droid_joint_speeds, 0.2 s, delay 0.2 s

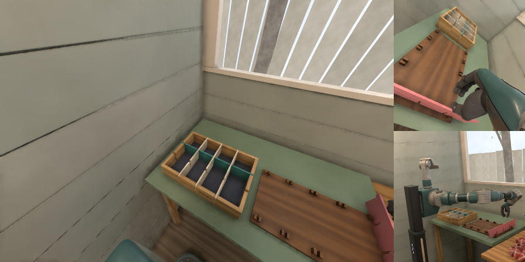R joints 98 65 -107 60 136 -84 -95, 531 -419 129, 1 1 -100, 10 100 1, 18, tips 15 31 124, 24 63 126, 6 63 125, -10 41 66, -22 39 60. Torso joints 667. Base. Camera 125 38 576, 64 39 -67, 52 -86 0

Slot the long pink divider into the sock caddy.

[-0.09, -0.02, 0.03, -0.06, 0.04, 0.01, -0.09, 0.81, 0.000, 0.000, 0.000, 0.000, 0.000, 0.000, 0.000, 0.000, 0.000, 0.000, 0.000, 0.000, 0.000, 0.000, 0.000, 0.000, 0.000, 0.000, 0.00]
